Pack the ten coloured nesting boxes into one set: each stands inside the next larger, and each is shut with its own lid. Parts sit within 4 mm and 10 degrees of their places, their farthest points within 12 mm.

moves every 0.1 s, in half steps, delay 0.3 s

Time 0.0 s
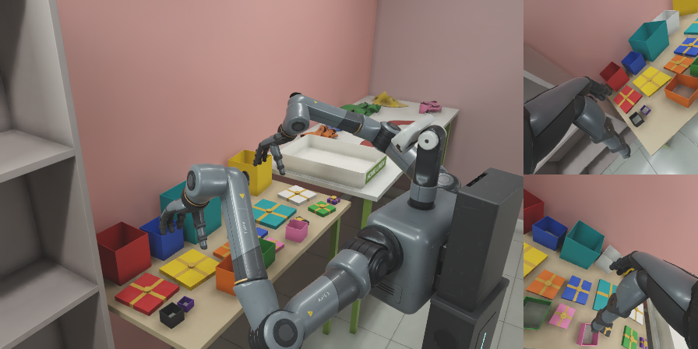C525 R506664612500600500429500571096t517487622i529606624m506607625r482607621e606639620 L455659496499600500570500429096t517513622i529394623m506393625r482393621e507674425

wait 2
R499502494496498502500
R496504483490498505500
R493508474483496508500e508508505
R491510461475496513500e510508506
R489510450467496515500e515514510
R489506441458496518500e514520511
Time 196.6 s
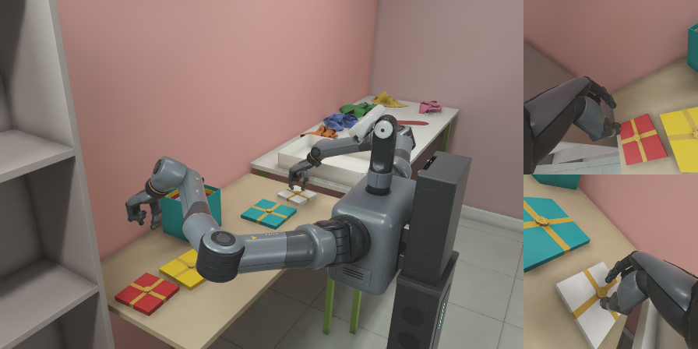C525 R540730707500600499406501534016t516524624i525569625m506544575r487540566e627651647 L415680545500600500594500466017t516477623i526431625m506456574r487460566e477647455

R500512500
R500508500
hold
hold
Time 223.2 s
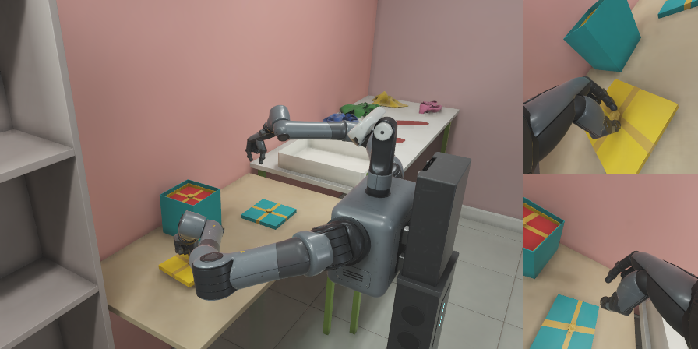C525 R495682671501600500430501571016t517524623i526569625m506543575r487540566e602648651 L441727570500600500543500410009t517472624i525437625m506456570r487460562e473665461

L500496500
L500480500
L500460500
L502436501
L501416503500498500500
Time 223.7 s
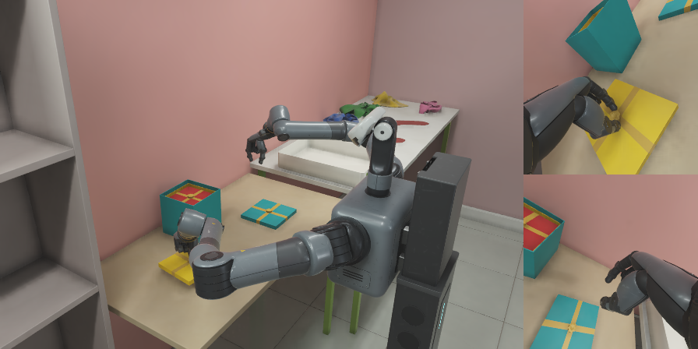C525 R495682671501600500430501571016t517524623i526569625m506543575r487540566e602648651 L441726570500600500543500410009t517472624i525437625m506456570r487460562e473664461

L499402509500496500500
L499400516500496500500e498460511
L497404531500494500500e492464528
L492410547500494500500
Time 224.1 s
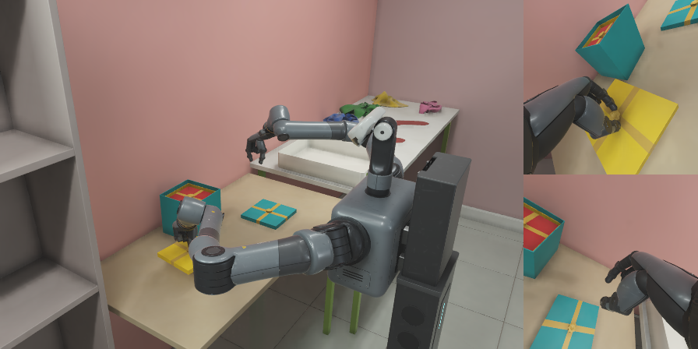C525 R495682671501600500430501571016t517524623i526569625m506543575r487540566e602648651 L441714570500600500544500410009t517472624i525437625m506456570r487460562e474659460

L490422565500494500500
L489436578500494500500
L489452590500494500500
L488466594501494503500
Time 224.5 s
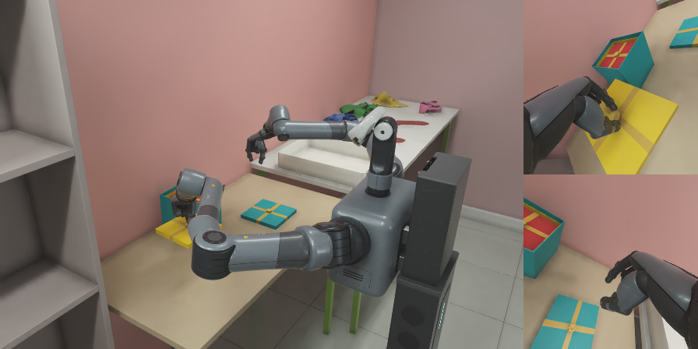C525 R495682671500600500430501571016t517524623i526569625m506543575r487540566e602648651 L440693576500600500547500412009t517472624i525437625m506456570r487460562e472652466

L488480599501494503500
L487490600502494501500e505490605
L486498602502494501500
L486500602501494503500
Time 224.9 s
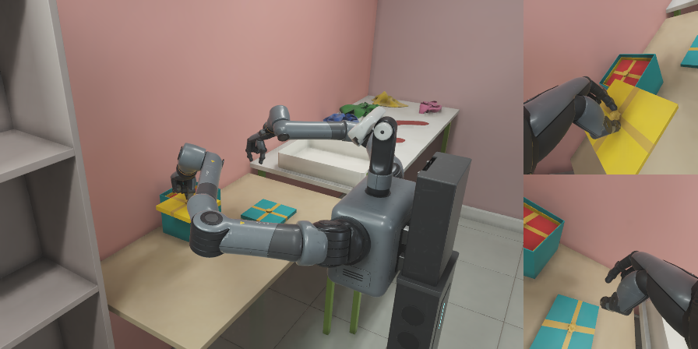C525 R495682671501600500430501571016t517524623i526569625m506543575r487540566e602648651 L438682594500600500551500414009t517472624i525437625m506456570r487460562e469650485

L487506600501496503500
L485512596501496503500
L486520583
L490526565
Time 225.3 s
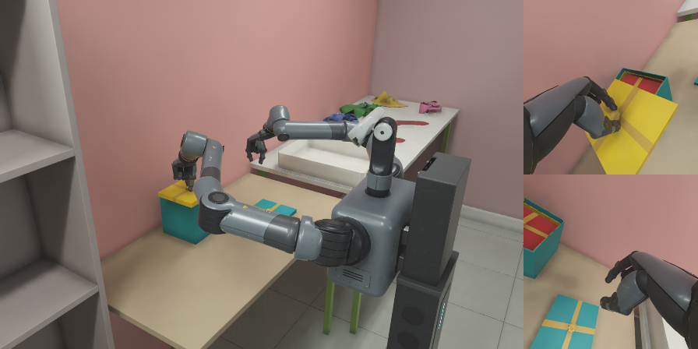C525 R495682671501600500430501571016t517524623i526569625m506543575r487540566e602648651 L436681616500600500554500416009t517472624i525437625m506456570r487460562e472649509

L493530541
L494528520
L494518506
hold
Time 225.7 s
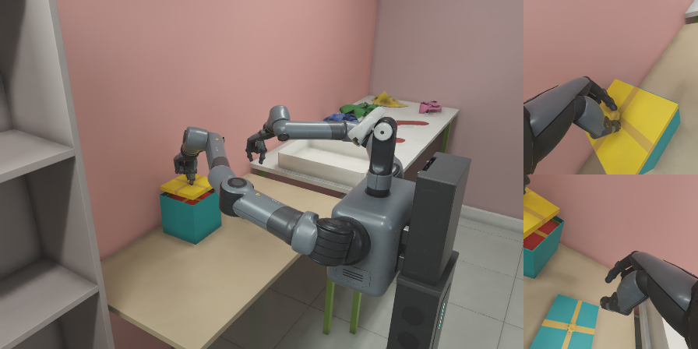C525 R495682671501600500430501571016t517524623i526569625m506543575r487540566e602648651 L434685634501600499556499417009t517472624i525437625m506456570r487460562e484651532

hold
L500500500t502495499i500506498m500500499r500499499
hold
L500506500
